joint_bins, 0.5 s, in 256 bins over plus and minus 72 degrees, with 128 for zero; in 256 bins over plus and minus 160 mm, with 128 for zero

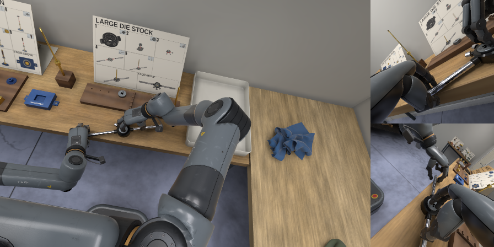R joints 87 39 -133 83 10 30 54, 501 -33 41, 2 4 -100, -21 98 4, 60, tips 17 8 124, 27 85 125, 6 84 124, -13 40 67. L joints 19 47 -84 109 -33 -88 118, 432 150 14, 38 15 -91, -84 -35 -41, 22, tips 17 -29 123, 25 -67 125, 6 -67 125, -13 -41 63. Torso joints 747. Base. Camera 112 -178 882, 48 -8 -87, 15 -97 18

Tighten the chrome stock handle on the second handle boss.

128 128 128 128 128 128 128 162 128 128 128 128 128 128 128 129 128 128 128 128 139 139 138 135 170 159 98 60 128 128 128 128 128 128 128 128 128 128 128 129 128 128 128 128
